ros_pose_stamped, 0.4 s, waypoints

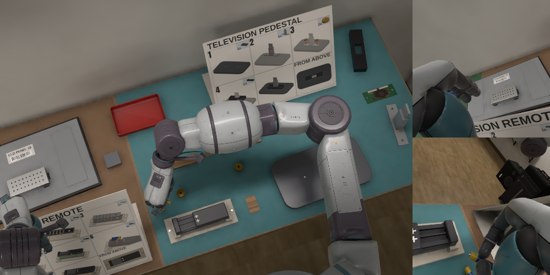R 665 5 74, 1 1 -100, -44 90 0, 0, tips 24 45 133, 28 69 136, 9 55 79. L 740 330 336, 0 0 -100, -100 0 0, 119, tips 21 14 152, 30 -130 154, 6 -130 154. Base. Camera 156 164 1757, 32 -21 -92, -61 -79 -3
right_pose: {position: {x: 0.6652, y: 0.0054, z: 0.0739}, orientation: {x: -0.224, y: 0.975, z: 0.003, w: 0.007}}
right_gripper: {position: 0.0000}
right_thumb: {thumb_x: 0.0243, thumb_y: 0.0447, thumb_z: 0.1331}
right_index: {index_x: 0.0277, index_y: 0.0687, index_z: 0.1356}
right_middle: {middle_x: 0.0088, middle_y: 0.0551, middle_z: 0.0793}
left_pose: {position: {x: 0.7404, y: 0.3298, z: 0.3363}, orientation: {x: 0.707, y: -0.707, z: 0.000, w: 0.000}}
left_gripper: {position: 0.1190}
left_thumb: {thumb_x: 0.0214, thumb_y: 0.0135, thumb_z: 0.1519}
left_index: {index_x: 0.0299, index_y: -0.1296, index_z: 0.1536}
left_middle: {middle_x: 0.0058, middle_y: -0.1301, middle_z: 0.1545}
base: {forward: 0.0000, left: 0.0000, turn_left: 0.000}

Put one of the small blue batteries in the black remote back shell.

right_pose: {position: {x: 0.6148, y: -0.0053, z: 0.0693}, orientation: {x: -0.437, y: 0.900, z: 0.001, w: 0.003}}
right_thumb: {thumb_x: 0.0252, thumb_y: 0.0496, thumb_z: 0.1309}
right_index: {index_x: 0.0287, index_y: 0.0627, index_z: 0.1324}
right_middle: {middle_x: 0.0088, middle_y: 0.0550, middle_z: 0.0797}
left_pose: {position: {x: 0.7406, y: 0.3298, z: 0.3363}, orientation: {x: 0.707, y: -0.707, z: 0.000, w: 0.000}}
base: {forward: -0.0001, left: 0.0000, turn_left: 0.000}
